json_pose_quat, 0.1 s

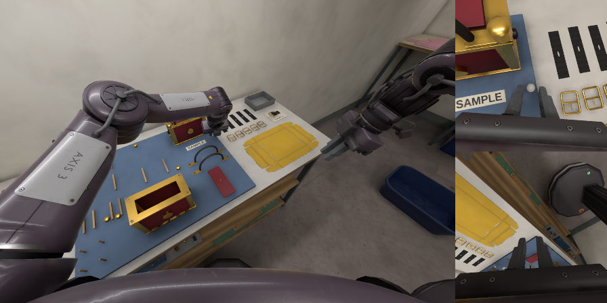R 436 -302 215, 3 34 -94, -100 9 0, 17. L 700 65 50, 45 13 -89, 29 -96 0, 25. Base. Head 0 50. Camera 133 -2 586, 64 0 -77, 0 -100 0
{"right": {"position": [0.436, -0.302, 0.215], "rotation": [0.127, -0.666, 0.726, 0.117], "gripper": 0.017}, "left": {"position": [0.700, 0.065, 0.050], "rotation": [0.034, -0.961, -0.140, -0.237], "gripper": 0.025}, "base": [0.000, 0.000, 0.000], "head": [0.001, 0.872]}

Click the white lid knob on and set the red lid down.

{"right": {"position": [0.436, -0.302, 0.214]}, "left": {"position": [0.708, 0.067, 0.035], "rotation": [0.034, -0.960, -0.140, -0.238]}}
